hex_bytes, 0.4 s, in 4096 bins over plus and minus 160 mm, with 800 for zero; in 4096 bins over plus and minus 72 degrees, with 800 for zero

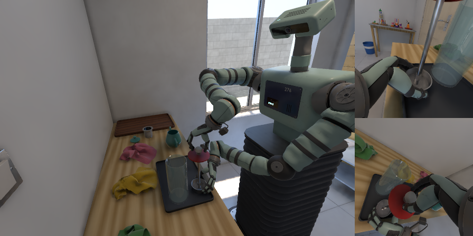R 64 373 544, 0 100 -1, -94 0 34, 38, tips 13 14 105, 18 64 105, 3 65 106. L 67 567 548, -77 58 -28, -34 0 94, 63, tips 13 -3 105, 17 -78 105, 3 -79 105. Base. Camera 592, -2 39 92, 100 6 0

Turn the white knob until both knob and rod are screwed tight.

7FF7F98038037FE40A87D8008008008008008008008008008007FC800800800800657800800800800800800800800800800800800
